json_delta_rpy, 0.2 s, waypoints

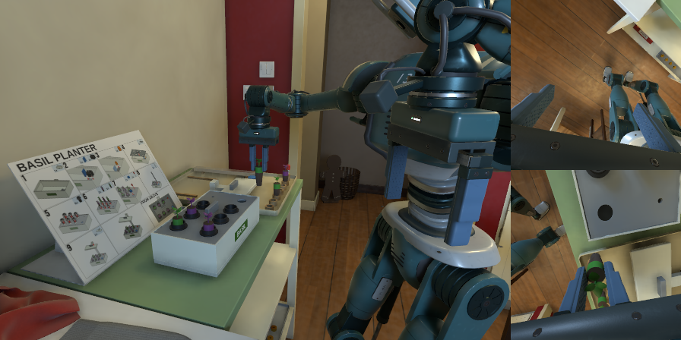R 368 -256 174, -1 0 -100, 91 -42 0, 24. L 253 329 293, 0 -1 -100, 0 -100 1, 110. Base. Camera 490 643 447, -12 -95 -30, -99 12 0

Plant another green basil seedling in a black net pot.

{"right": {"position": {"x": 31.4, "y": 43.0, "z": 3.0}, "rotation": {"roll": 0.0, "pitch": -0.2, "yaw": -0.3}, "grip": 0.19}, "left": {"position": {"x": 0.0, "y": 0.1, "z": -0.1}}}
